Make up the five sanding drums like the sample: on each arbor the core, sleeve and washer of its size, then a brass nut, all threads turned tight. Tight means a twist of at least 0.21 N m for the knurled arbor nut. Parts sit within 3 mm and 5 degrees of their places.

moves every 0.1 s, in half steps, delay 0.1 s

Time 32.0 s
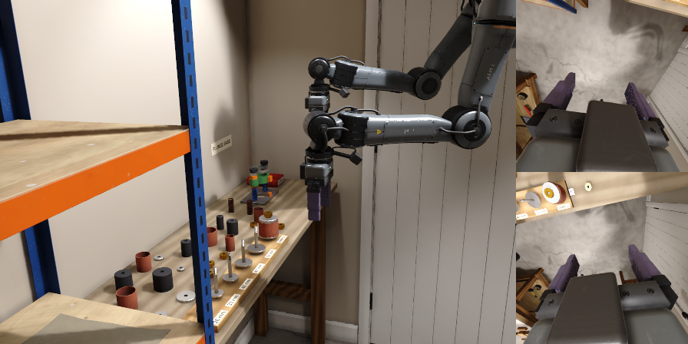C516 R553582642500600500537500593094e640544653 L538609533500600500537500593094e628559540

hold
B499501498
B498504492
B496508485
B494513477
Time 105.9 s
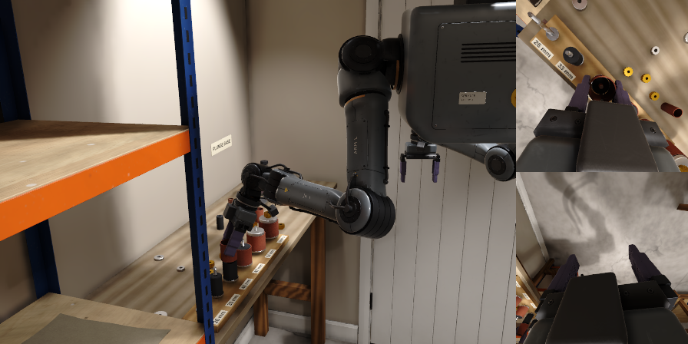C516 R637626641500600500599500486094e668587558 L477640547458590489474500597044e554590481

L500512500
hold
L500502500
hold
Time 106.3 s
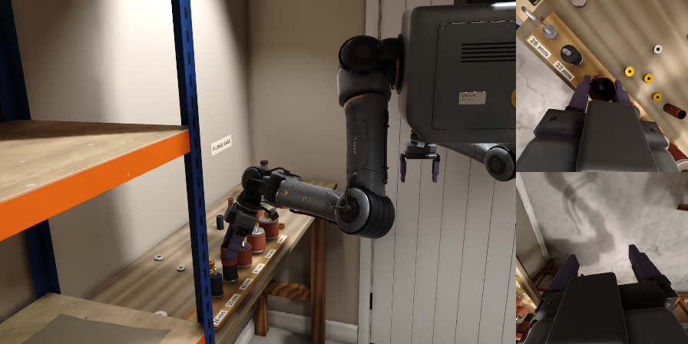C516 R637626641500600500599500486094e668587558 L477642547458590489475500597044e554590481

hold
L500526500
L500550500
L502550499e491496497
L500538500e490496495
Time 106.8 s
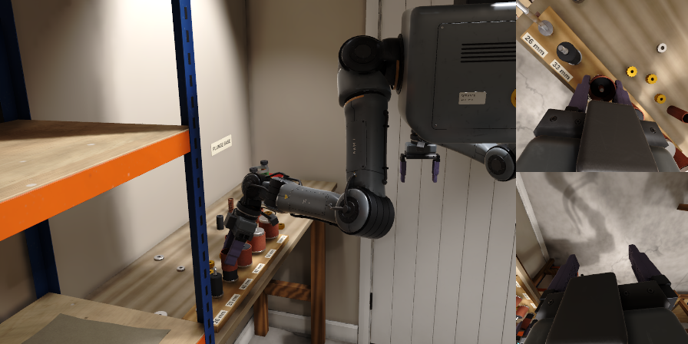C516 R637626641500600500599500486094e668587558 L477648547458590489474500597044e554590482

L500522500e498502501
Le503502503
L500500500
hold
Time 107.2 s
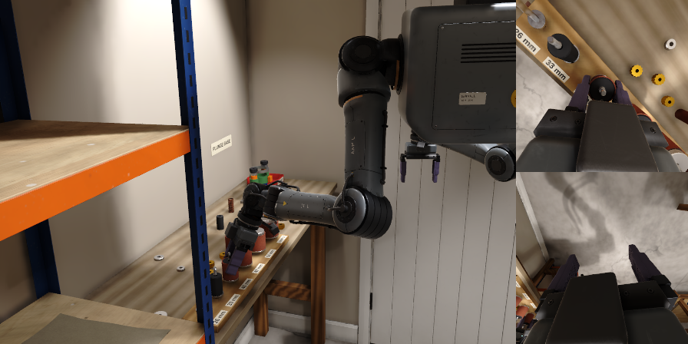C516 R637625641500600500599500486094e668587558 L477653547458590489474500597044e553590481

L500500500500500500515
hold
hold
hold
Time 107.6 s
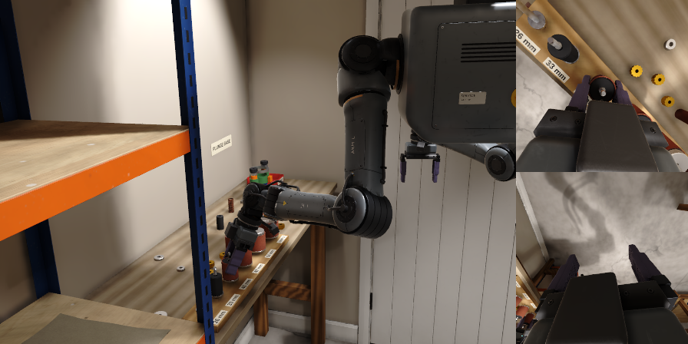C516 R637626641500600500599500486094e668587558 L477653547458590489474500597044e553590481

hold
hold
L500496500
L500470500
L499442498500498500500
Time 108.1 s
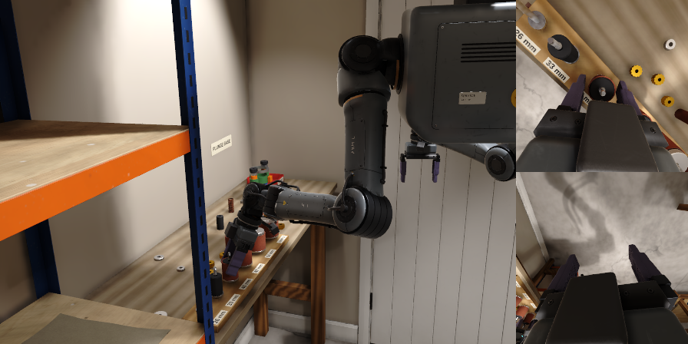C516 R637626641500600500599500486094e668587558 L477653547458590489474500597058e553590481

L497424497502484493500
L493420490504472486500
L472444475506468484500
L446476453507466483500
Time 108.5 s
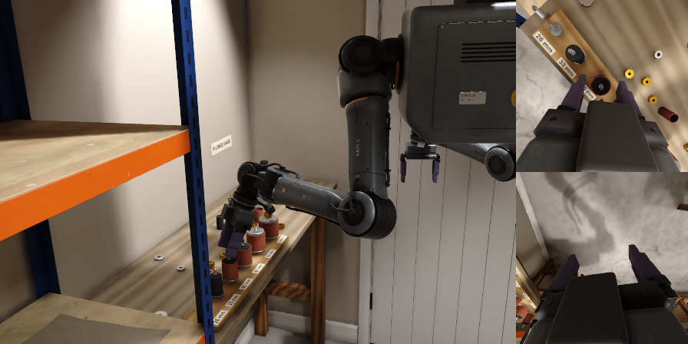C516 R637626641500600500599500486094e668587558 L476637546464592486464500593058e557594487

L425504437509460483500
L412522428511456482500
L407536428513454481500
L410548429516452483500
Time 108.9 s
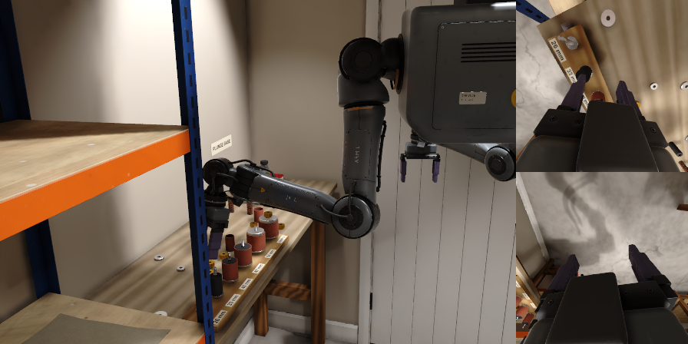C516 R637625641500600500599500486094e668587558 L461636533481597486439500579059e553601507

L412550430518454484500
L416548435517456489500
L431538452514464492500
L452526466509476495500
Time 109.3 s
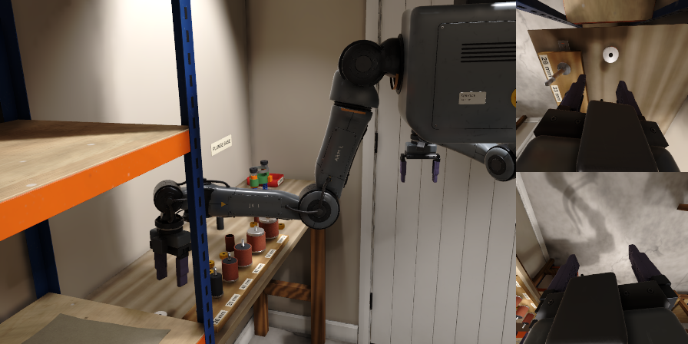C516 R637626641500600500599500486094e668587558 L441647518497600496415500553058e533599521

L476514482504488499500
hold
hold
L498500501500500500500
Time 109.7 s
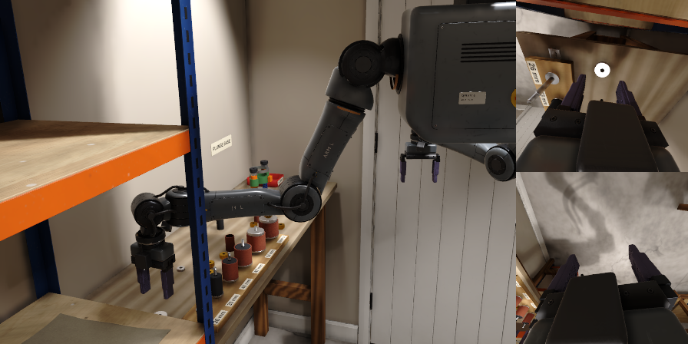C516 R637626641500600500599500486094e668587558 L435651513500600500410500543058e525596523

L498500501
L500504500
L500522500
L500542500
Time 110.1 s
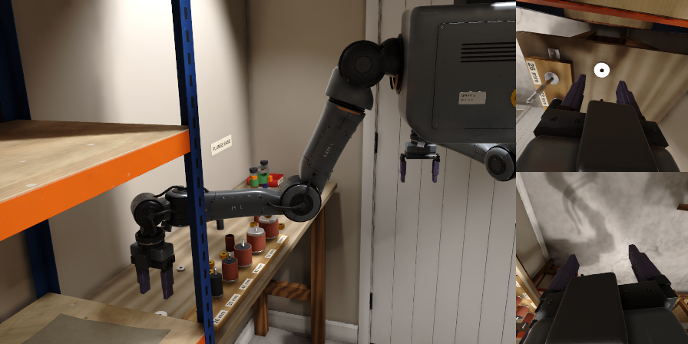C516 R637626641500600500599500486094e668587558 L435651513500600500410500543058e524595523

L500556500
L500562500
L500552500
L500534500
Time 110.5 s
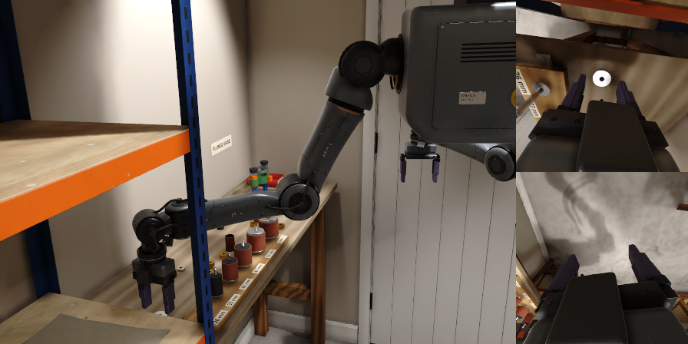C516 R637626641500600500599500486094e668587558 L435663513501600500410500543058e523595525

L500516500
hold
hold
L500500500500500500470
hold
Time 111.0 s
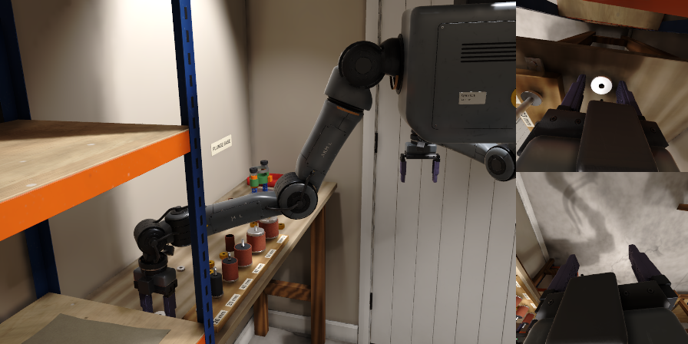C516 R637626641500600500599500486094e668587558 L435667513500600500410500543058e522595526

hold
hold
hold
hold
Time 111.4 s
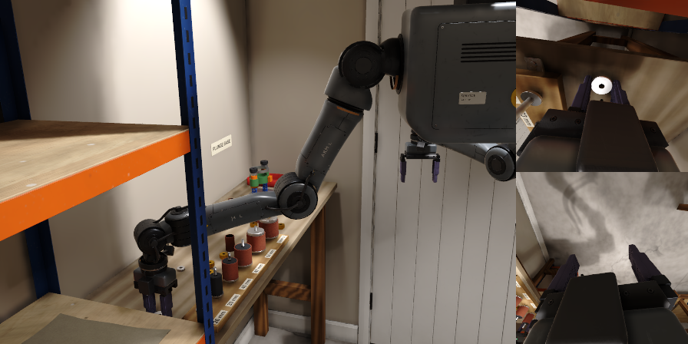C516 R637626641500600500599500486094e668587558 L435667513500600500410500543038e522595526

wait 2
L500476500
L501452502500502500500
L511450509500504500500
L527456521500506500500
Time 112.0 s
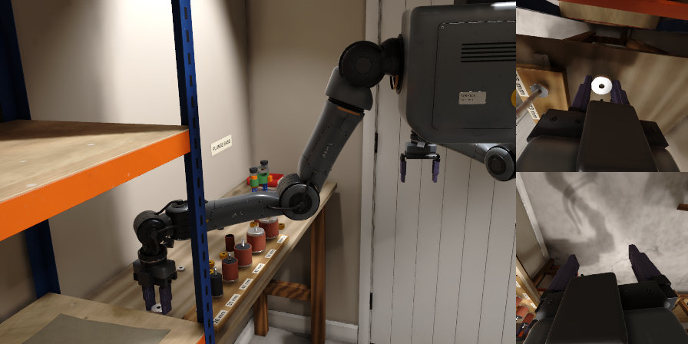C516 R637626641500600500599500486094e668587558 L436659514500600500410500544038e525596525

L553458538500510500500
L571456556499514498500
L582454565499514498500
L585452566502514499500
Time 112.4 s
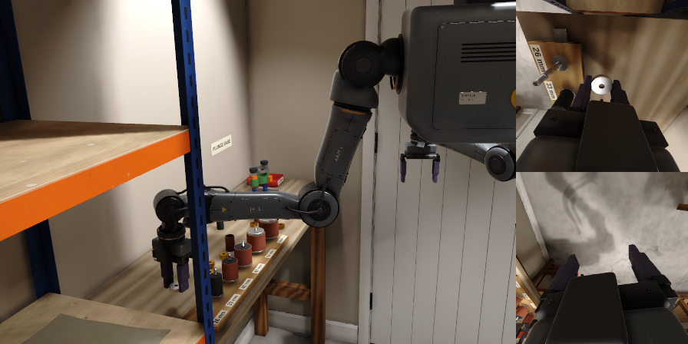C516 R637626641500600500599500486094e668587558 L450649525500600499415500552038e540601523

L587450568502514499500
L587452568499514498500
L584466565499514498500
L577480561501514498500
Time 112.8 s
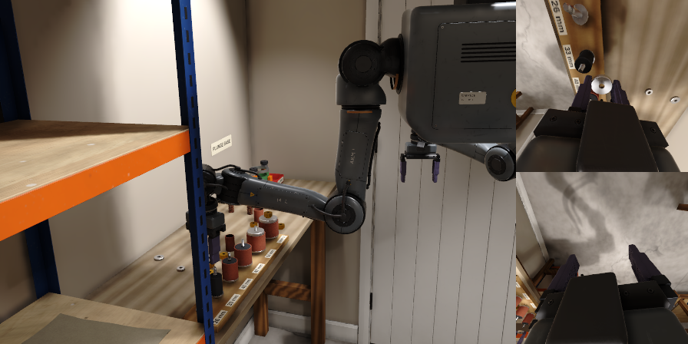C516 R637626641500600500599500486094e668587558 L467640538499600499420500560038e551603519

L557494545501510498500
L533504528
L514504511500502500500
hold
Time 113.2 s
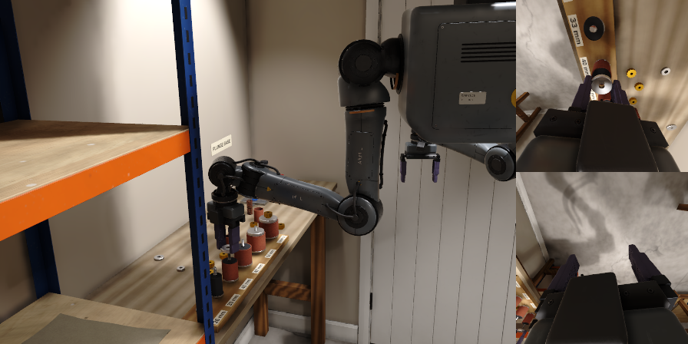C516 R637626641500600500599500486094e668587558 L478639547500600500424500565038e560603516

hold
hold
L498508501
L498518501
L500522500
